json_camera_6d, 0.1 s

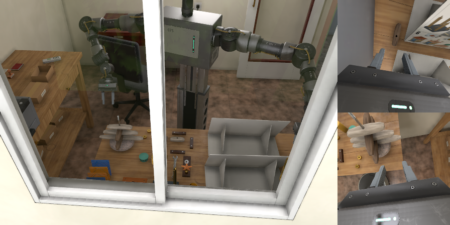R -377 -63 1851, 1 99 11, -100 1 0, 46. L 687 159 1543, 0 79 61, -99 -6 8, 49. Base. Camera 1323, -1 -77 -64
{"right": {"position": [-0.377, -0.063, 1.851], "rotation": [-0.002, 0.113, -0.994, -1.000, 0.010, 0.003], "gripper": 0.046}, "left": {"position": [0.687, 0.159, 1.543], "rotation": [-0.103, 0.608, -0.787, -0.995, -0.062, 0.083], "gripper": 0.049}, "base": [0.000, 0.000, 0.000]}

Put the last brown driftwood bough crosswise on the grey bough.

{"right": {"position": [-0.378, -0.063, 1.851], "rotation": [-0.002, 0.113, -0.994, -1.000, 0.010, 0.003], "gripper": 0.046}, "left": {"position": [0.683, 0.209, 1.586], "rotation": [-0.095, 0.618, -0.781, -0.995, -0.054, 0.078], "gripper": 0.049}, "base": [0.000, 0.000, 0.000]}
